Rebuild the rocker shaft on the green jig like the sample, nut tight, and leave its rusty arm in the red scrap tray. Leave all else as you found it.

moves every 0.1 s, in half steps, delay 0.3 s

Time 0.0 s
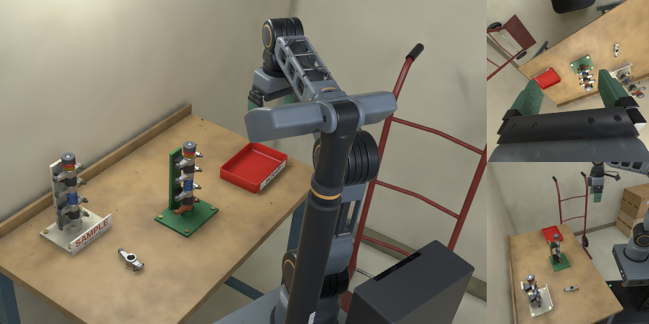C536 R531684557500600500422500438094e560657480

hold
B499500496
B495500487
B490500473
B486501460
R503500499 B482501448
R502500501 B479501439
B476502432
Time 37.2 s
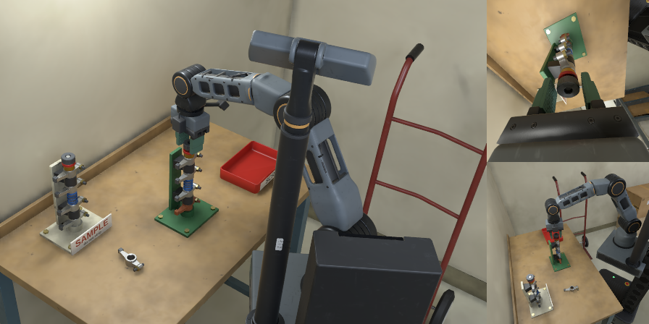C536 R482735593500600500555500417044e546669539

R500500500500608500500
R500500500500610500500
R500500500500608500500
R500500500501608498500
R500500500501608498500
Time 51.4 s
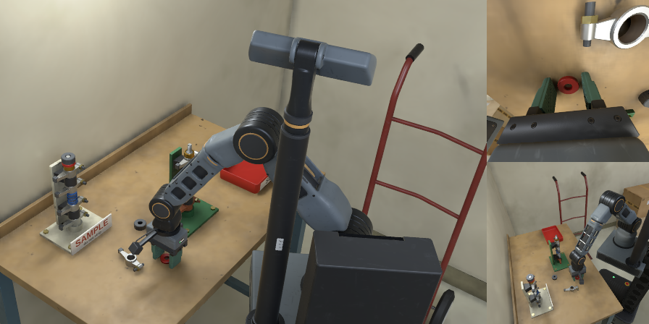C536 R472796547500600500416500555050e524681530

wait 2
R500472504
R501442510500500500494
R506416522
R509404536
R509396545
R510396546
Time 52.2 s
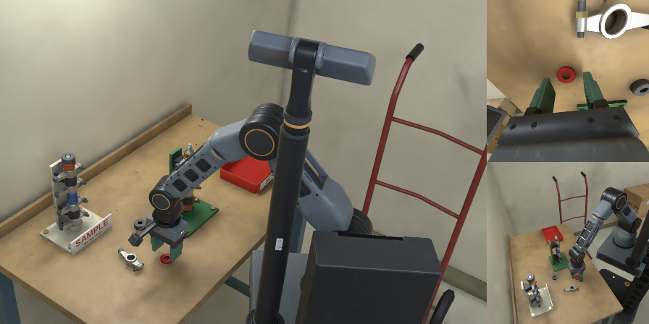C536 R473785549500600500416500555050e530675529

R510398550
R508402553
R509402556
R509404559
R511410564
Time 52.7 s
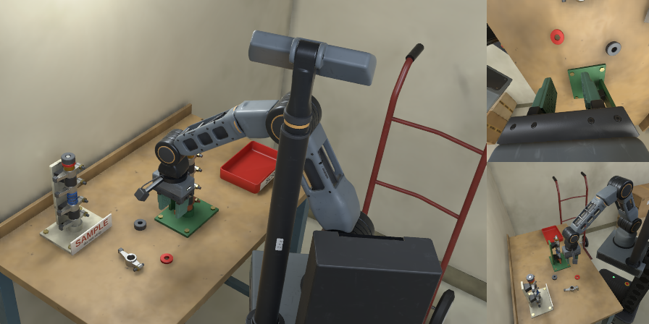C536 R475755564500600500416500555044e542667530

R511412569
R515422574
R517436577
R518468571
R518502560
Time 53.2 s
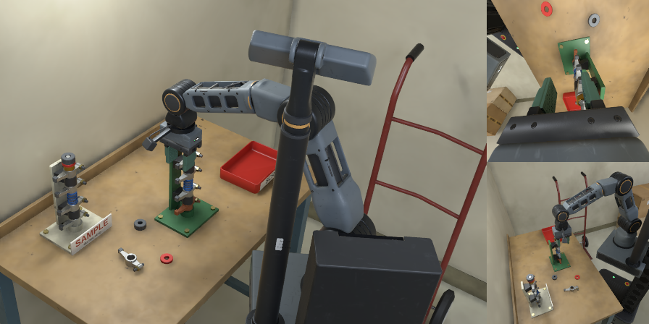C536 R479732582500600500416500555044e547666533

R514540536
R505562515
R501562503
R499544502
R500522500
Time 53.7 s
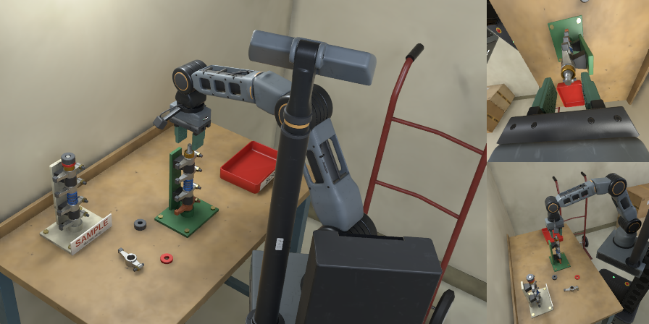C536 R482736593500600500416500555044e546669539

R501508498
hold
R500500500500500500460
R500500500500500500460
R500500500500500500460
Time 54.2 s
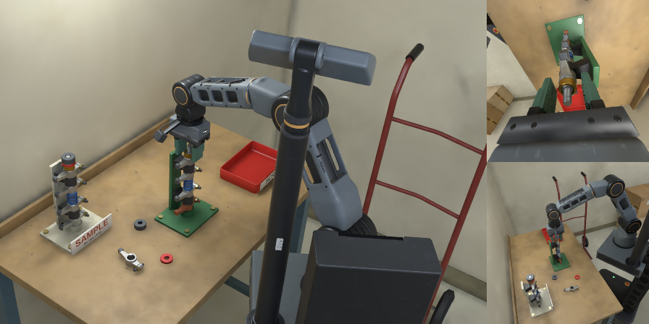C536 R482742593500600500416500555044e545670540

hold
R500498500500500500466
hold
hold
hold
R500478500
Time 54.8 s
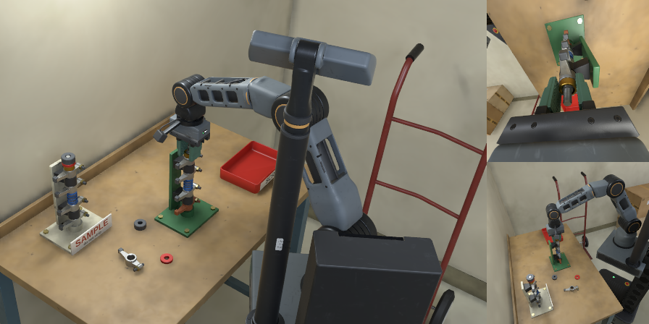C536 R482742593500600500416500555027e545670540

R500454500
R500438500
R499436497
R501448482
R503470463
R503504444
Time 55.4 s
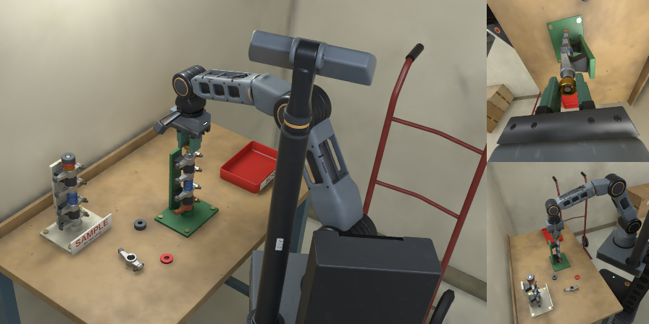C536 R482733593500600500416500555027e547668538

R502538434
R498566432
R496580435
R496592444
R494596455
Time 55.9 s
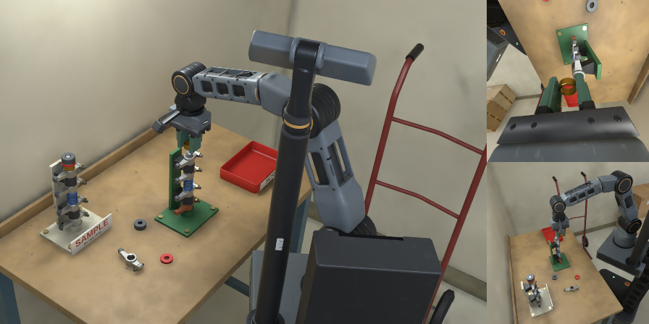C536 R482735578500600500416500555027e550664531

R495600462
R495602469
R495602474
R495604476
R493604480
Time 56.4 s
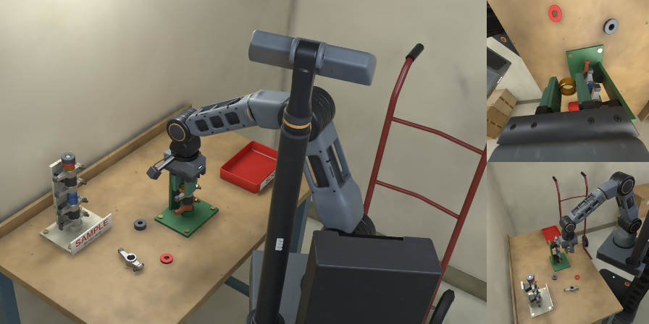C536 R481761566500600500416500555027e544667531

R494602483
R495590488
R500574493
R499550497
R500528500499500502517
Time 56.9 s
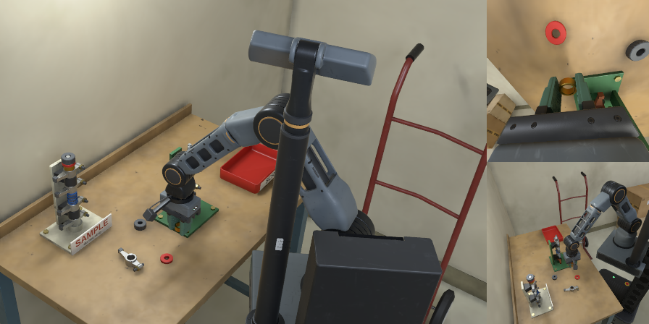C536 R479789561501600500416500555027e531676535

R500512500
R502504501500500500500
hold
hold
hold
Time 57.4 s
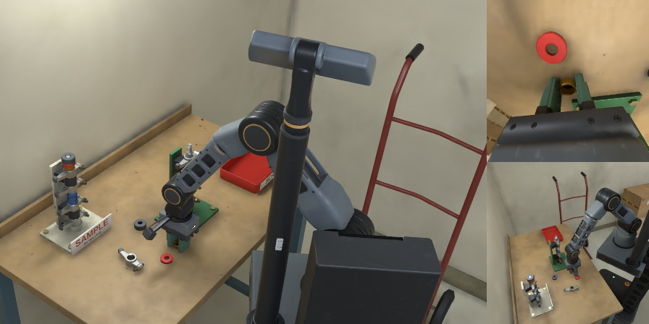C536 R479796561500600500416500555028e527680537

hold
hold
R502476501
R505450503496502502500
R516432509487504511503
R528426516476506516500
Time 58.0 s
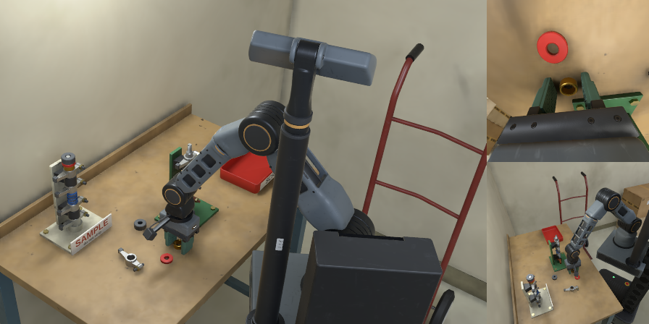C536 R479795561500600500416500555044e528679537

R533426522473508519500
R535428523470508519500
R532430524470508519500
R532432528472508520500
R531434534473508522500
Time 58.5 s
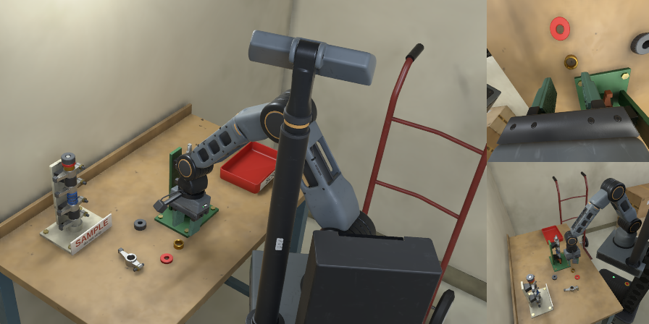C536 R485777564487598484419499559047e544669538

R531436539473508522500
R529438542473508522500
R525438547472508523500
R523440551472506523500
R520444556473506522500
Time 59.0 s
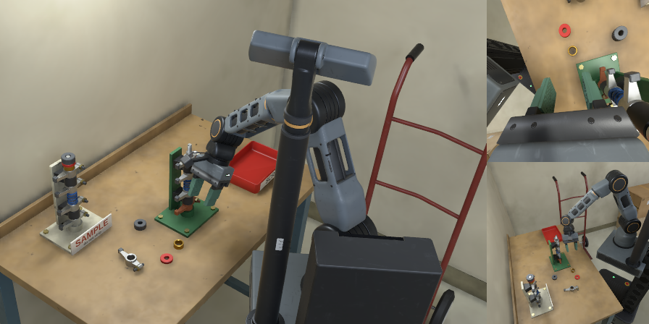C536 R494759573467586462424499565047e555666541

R514446559473508522500
R505448563474508524500
R487458557475508523500
R469470549478508522500
R453482537479506520500
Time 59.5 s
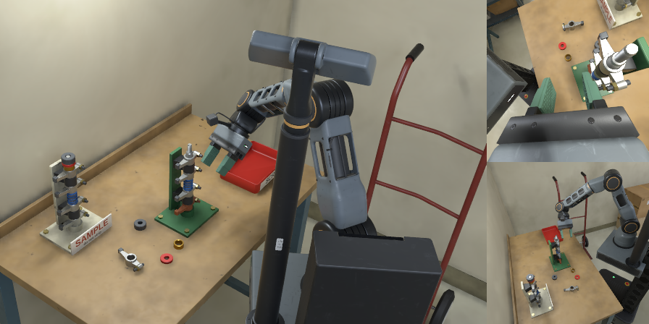C536 R499742590445563445429499570047e559669550

R449494523483506518500
R456504507489504510500
R469508493495502504500
R486506492
hold
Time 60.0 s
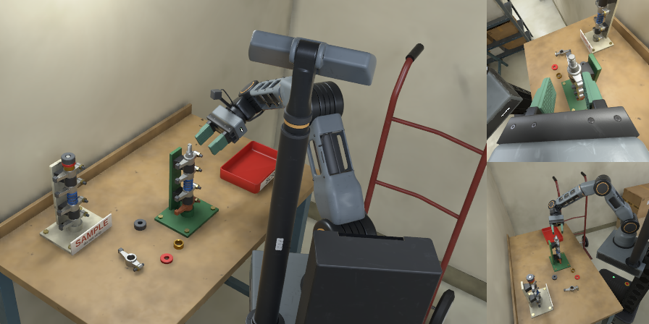C536 R489737598433544440433500574047e555677560

hold
hold
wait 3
R484512484
R469522470
R465522468
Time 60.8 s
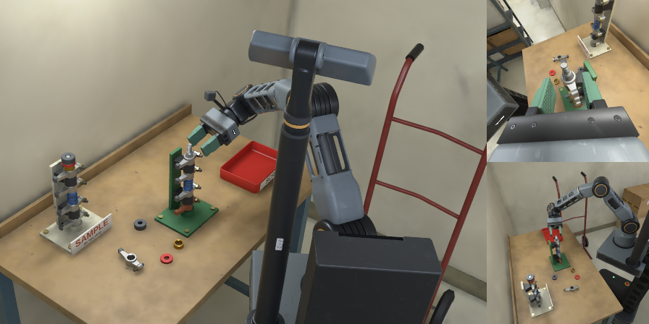C536 R487738597433542439433500574047e554678560

R474516478
R487508487
hold
hold
R502500501500500500460
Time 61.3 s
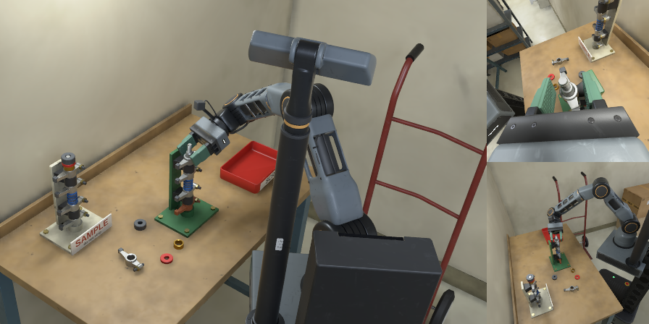C536 R480743591433542439433500574047e551678558

R500500500500500500460
R500500500500500500460
R500500500500500500460
R500500500500500500466
hold
hold
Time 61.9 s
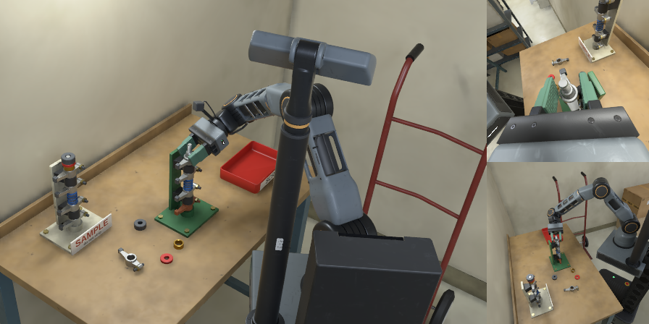C536 R480743591433542439433500574030e551678558

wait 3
R500478500
R500452500
R500426500
R501416498
R504424493
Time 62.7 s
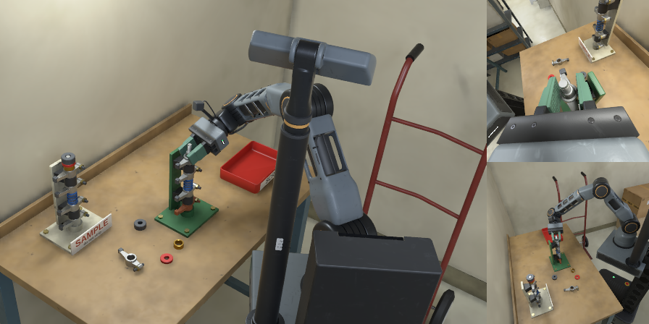C536 R480738591433543439433500574029e551676557

R508446482
R516480461
R523512441
R527544430
R528566428
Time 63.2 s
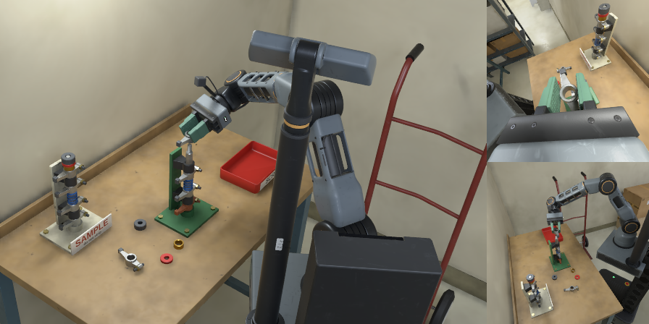C536 R481722588433543440433500574029e556669549

R526578432
R523582437
R524586440
R525588442
R526590444
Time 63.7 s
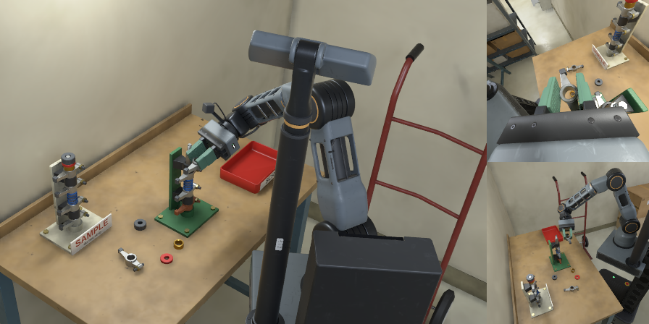C536 R488740568432542439433500574029e558665542

R526590444500498500500
R525588445
R524590444
R524590447
R521588452
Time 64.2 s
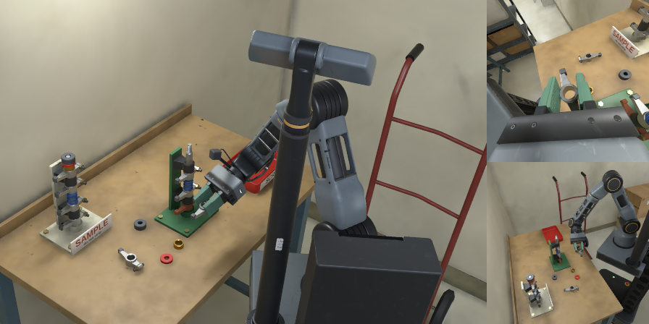C536 R495764553433542439433500574029e553670548

R516584465
R509574480
R504550493
R501530498500500500517
hold
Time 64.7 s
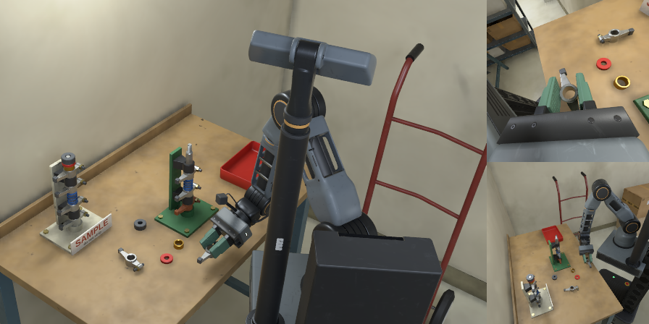C536 R499785542433542439432500574029e543683559

R502502501
R502500501
hold
hold
hold
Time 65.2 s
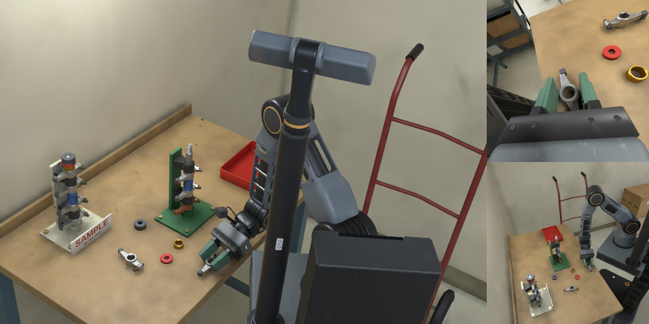C536 R500791542433542439432500574046e541686562

hold
R518488517
R533474535500504500503
R530460548500516500500
R516450551500526500500
R503446550500534500500
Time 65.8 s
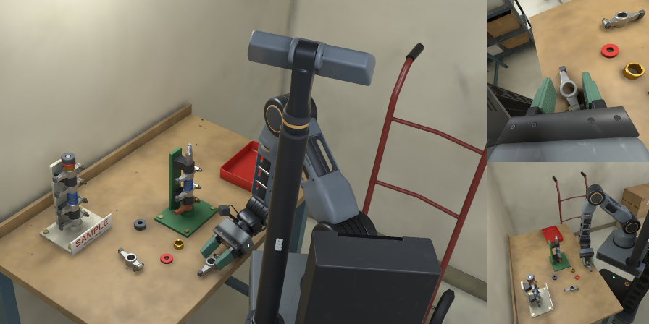C536 R503788545432542440433500575046e546684562

R496444551500538500500
R488444551500538500500
R485444549500538500500
R485444549500540500500
R485444549500540500500
